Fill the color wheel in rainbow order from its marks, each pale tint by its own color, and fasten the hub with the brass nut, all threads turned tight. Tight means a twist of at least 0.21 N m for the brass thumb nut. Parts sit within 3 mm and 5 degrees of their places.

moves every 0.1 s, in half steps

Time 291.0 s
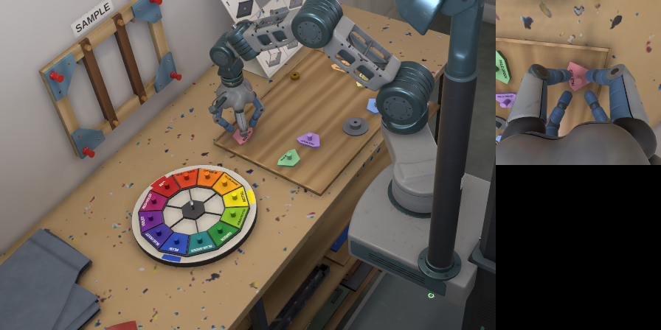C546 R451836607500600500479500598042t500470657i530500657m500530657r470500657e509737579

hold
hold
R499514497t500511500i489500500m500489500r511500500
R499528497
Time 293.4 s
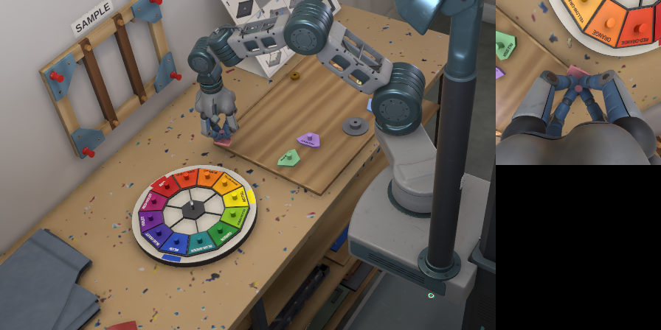C546 R438826589500600500418500558009t500486656i515500656m500514656r486500656e504735571

R456500435500410500500
R455500437500412500500
R456500435500412500500
R456500435500410500500
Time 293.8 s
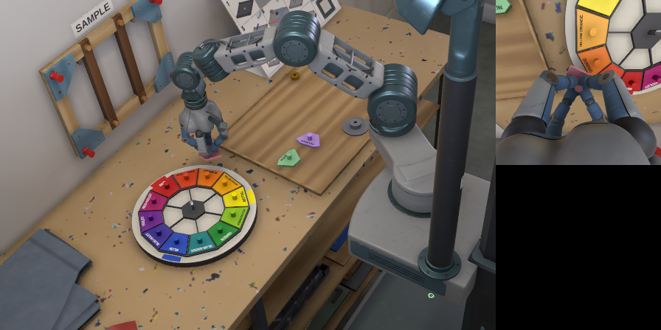C546 R430826577500600500400500504009t500486656i515500656m500514656r486500656e497737565

R456500435499410502500
R453500437499412502500e469522471
R455500437500412500500
R455500437500410500500
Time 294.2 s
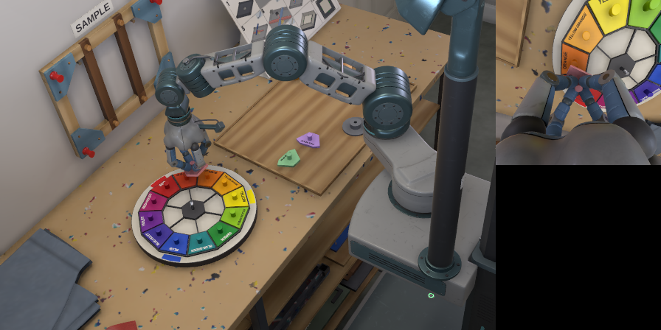C546 R419826562500600500423500436009t500486656i515500656m500514656r486500656e489741558

R457502438500410500500
R461504443500414500500
R469512454500426500500
R476522465500440500500
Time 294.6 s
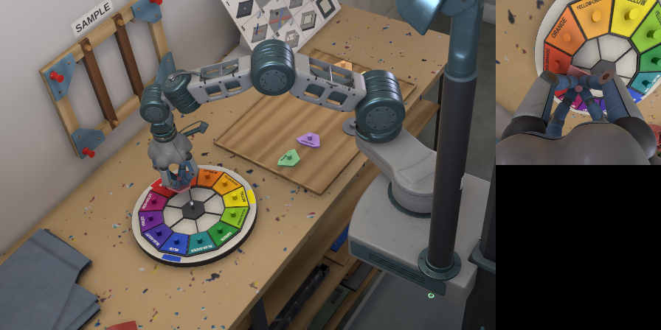C546 R412828551501600500471500404009t500486656i515500656m500514656r486500656e482745552

R484528478499462502500
R491530489499480502500
R499526497
R500520500500498500500
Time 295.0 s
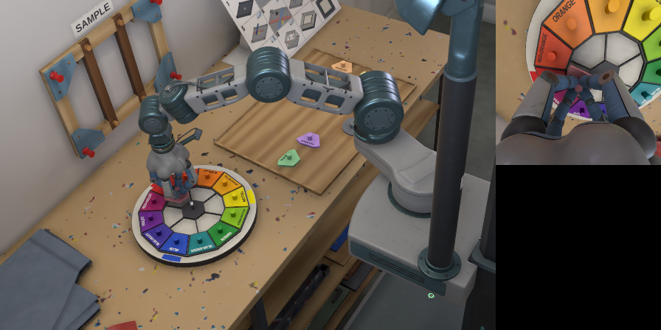C546 R410834548500600500485500401009t500486656i515500656m500514656r486500656e479748550

R500512500
R500506500
hold
hold
R500506500500496500500
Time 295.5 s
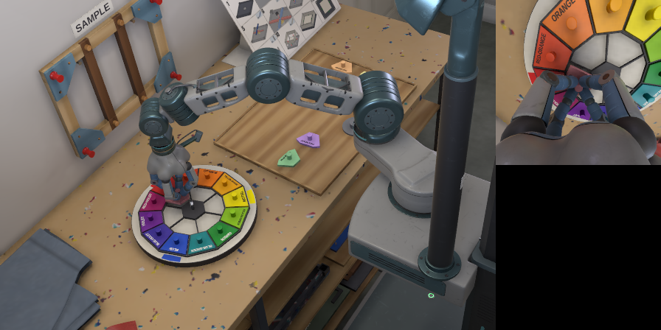C546 R410835548500600500485500401009t500486656i515500656m500514656r486500656e479749550

R500512500500494500500e497512501
R500514500e499514502
R499512502
R500510500
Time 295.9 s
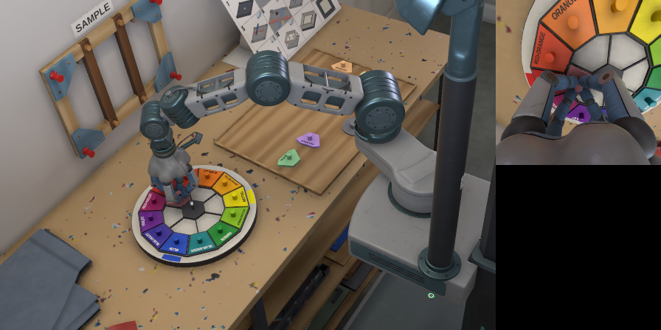C546 R410838548500600500488500401009t500486656i515500656m500514656r486500656e478751550

R500510500
hold
hold
R500502500t500502499i496500498m500495498r504500498
R500498500t500500501i501500500m500501500r499500500
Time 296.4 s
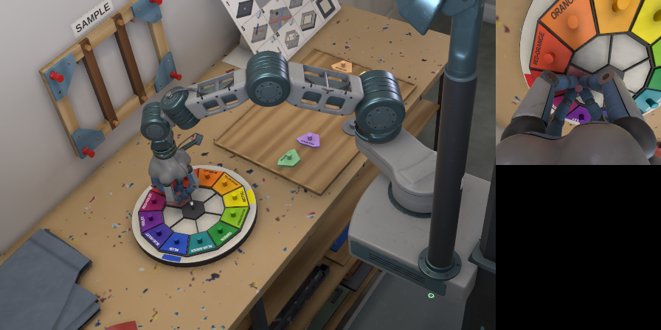C546 R410839548500600500488500401009t500486656i515500656m500514656r486500656e478752550

R500492500t500498500i502500500m500502500r498500500
R500482500500498500500t500496500i504500500m500504500r496500500
R500464500t500488500i511500500m500511500r489500500
R503454503500500500500t500485501i513500501m500514501r486500501
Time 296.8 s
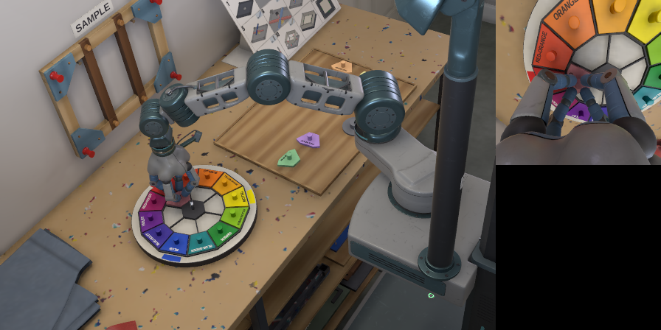C546 R410835548500600500489500401020t500481656i520500656m500519656r481500656e479750550

R512460514t500489501i510500501m500511501
R525474527i505500501
R542486545500502500500
R560494561500504500500
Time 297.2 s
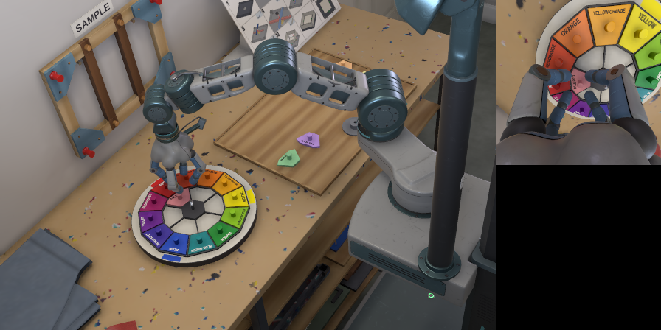C546 R415829554500600500488500401041t500470657i529500657m500530657r470500657e485745553

R577500580500506500500
R588500591500508500500i501500500e574476551
R593500597499508497500
R593500597499508497500
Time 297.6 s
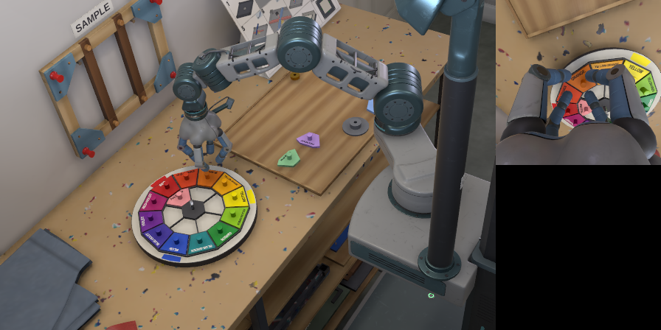C546 R432829572500600500483500401042t500470657i530500657m500530657r470500657e500739563

R591500595500508500500
R593498595500508500500
R595498598500508500500
R593500597501508498500
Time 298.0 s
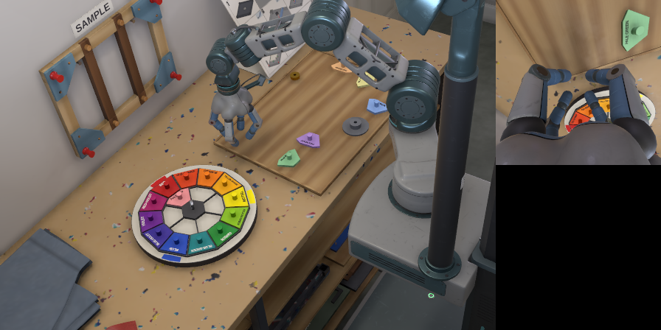C546 R452828593499600500477500403042t500470657i530500657m500530657r470500657e515733573

R593500597501508498500
R593500597501508498500e559498538
R593500597500506500500e561504539
R593500597500506500500
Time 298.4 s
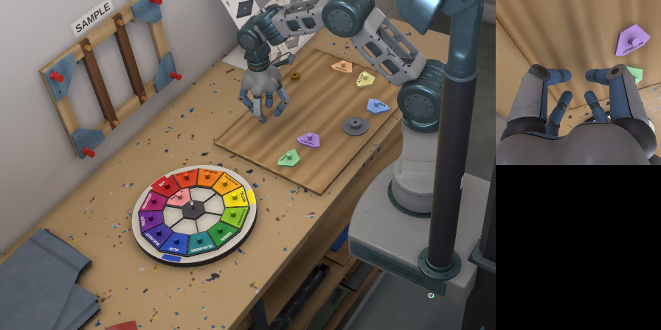C546 R469829611500600500473500404042t500470657i530500657m500530657r470500657e528732581

R593500595500508500500
R591500596500508500500
R593500597501508498500
R593500597501508498500
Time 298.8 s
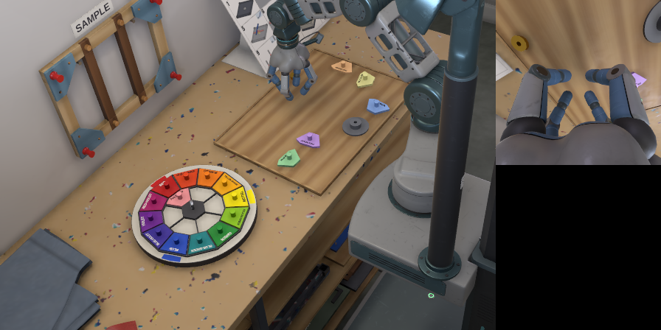C546 R492829634500600500467500406042t500470657i530500657m500530657r470500657e539732589

R593500597500508500500
R593500597502508501500
R593500595502508501500e543526543
R588500591500508500500e540532545
